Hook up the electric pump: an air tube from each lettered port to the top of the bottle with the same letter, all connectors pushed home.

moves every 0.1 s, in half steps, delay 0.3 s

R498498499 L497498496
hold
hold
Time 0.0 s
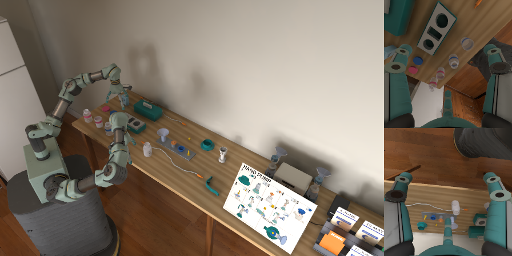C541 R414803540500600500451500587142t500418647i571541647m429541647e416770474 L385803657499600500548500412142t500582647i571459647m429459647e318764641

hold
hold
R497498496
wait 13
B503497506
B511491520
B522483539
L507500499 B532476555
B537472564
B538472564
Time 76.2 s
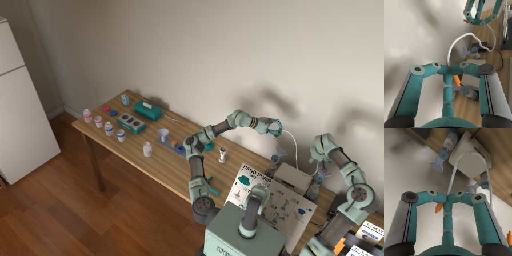C541 R665777506526587542416499554000t500488631i505503635m495502635e661726410 L624763540594534496494505400000t500513632i506498634m496497634e509776527

R478636532472506520500 L508550520485498480500
R476636531473506518500 L509550518485498480500
R478638532473506518500 L508556520487498480500
R478636532474506516500 L508560520488498483500
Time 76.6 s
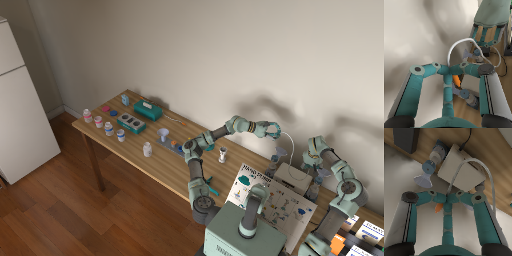C541 R662799512517595527418499557000t500488631i505503635m495502635e661736423 L626771545597524496497497400000t500513632i506498634m496497634e507786528

R481624526480504513500 L506562514489500486500
R484604519487504509500 L506558510492500489500
R491578509493502505500 L505550503
R495556502 L503540499497500496500
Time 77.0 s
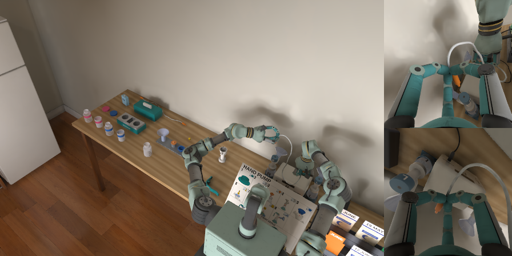C541 R658823517508599511420499561000t500488631i505503635m495502635e657752438 L627781548599513496497490401000t500513632i506498634m496497634e507797527

R499532497497500501500 L502526496
hold
R500502496500500500500
hold
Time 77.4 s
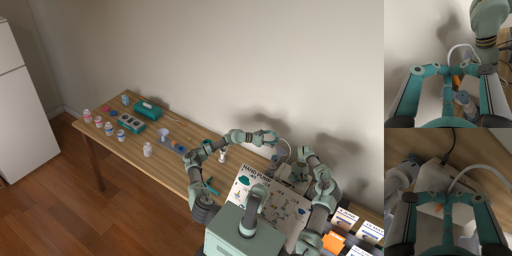C541 R656837520504600506421500561000t500488631i505503635m495502635e654764446 L628790550599509495496487401000t500513632i506498634m496497634e507806526

hold
hold
hold
hold
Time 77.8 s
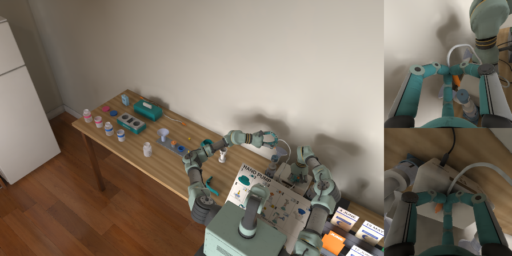C541 R656838520504600505421500561000t500488631i505503635m495502635e654766446 L628791550599509495496487401000t500513632i506498634m496497634e507807526

hold
L500494496
hold
hold
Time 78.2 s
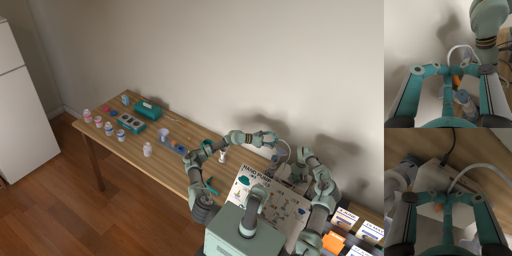C541 R656838520504600506421500561000t500488631i505503635m495502635e654766446 L628791550599509495496487401000t500513632i506498634m496497634e507807526

hold
R499502493
R499508493
R498510495
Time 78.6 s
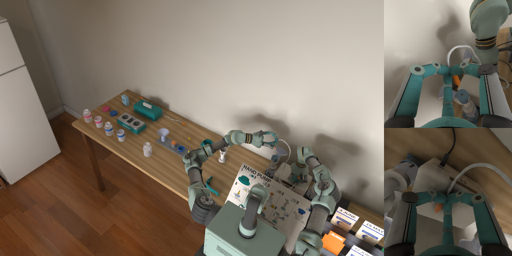C541 R656838520504600506421500561000t500488631i505503635m495502635e654766446 L628791550599509495496487401000t500513632i506498634m496497634e508807526

R500508496
Rt500513491i480488479m521488479
Rt500515489i477487475m524487475
Rt500517487i475485470m526486470
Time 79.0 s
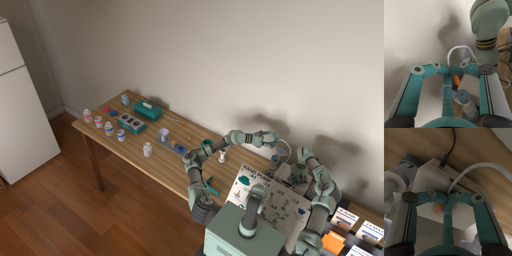C541 R656839520504600506421500562000t500488631i505503635m495502635e654766446 L628791550599509495496487401000t500513632i506498634m496497634e507807526

R500504496t500519485i472484466m528484466
Rt500521483i471483462m530483462
Rt500522482i470483460m530483460
R500506496t500517487i476486471m524487471
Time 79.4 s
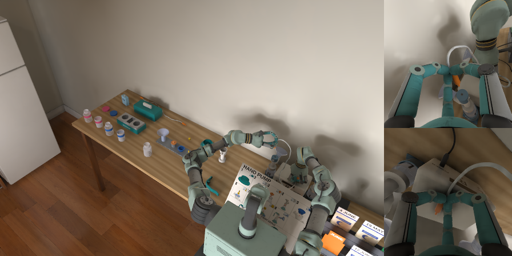C541 R656839520504600506421500562000t500488631i505503635m495502634e654766446 L628791550599509495496487401000t500513632i506498634m496497634e508807526

R500508496t500506496i492496489m507496489
Rt500498501i506503497m494504497
Rt500497502i508504499m491505499
Rt500496503i508504500m491505501
